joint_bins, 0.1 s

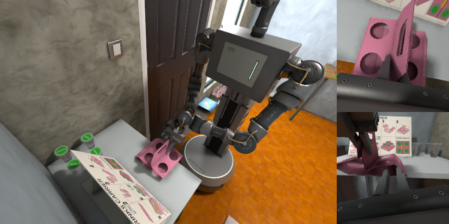R joints -12 10 -33 86 28 21 -4, 471 -157 785, 99 14 7, 12 -96 26, 18. L joints 40 0 -79 83 13 -86 74, 547 -58 825, 64 4 -77, 13 -99 5, 14. Torso joints 788. Base. Camera 911 279 1581, -53 -50 -69, -73 68 6

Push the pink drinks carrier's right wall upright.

129 130 126 128 129 127 120 42 128 128 128 128 128 128 128 32 128 128 128 128
